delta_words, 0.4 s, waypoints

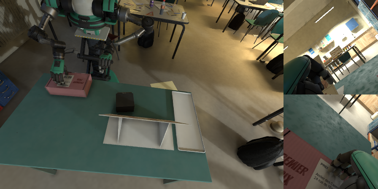R -439 683 616, 1 100 -3, -1 -3 -100, 55, tips 15 13 124, 21 83 125, 4 84 125, -13 82 121, -27 84 109. L -198 618 663, -7 71 -70, 7 71 70, 18, tips 15 -24 124, 15 -70 125, 7 -44 74, -10 -40 66, -21 -39 60. Base. Camera 1557, 10 78 62, 99 -13 0

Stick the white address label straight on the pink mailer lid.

R left 1 down 8 away 5 tipaway 1 open 12t500493500i500507500m500506501r501506500l500506500 L near 1 open 1t500500500i500501500m500500500r500500500l500500500 B500500500
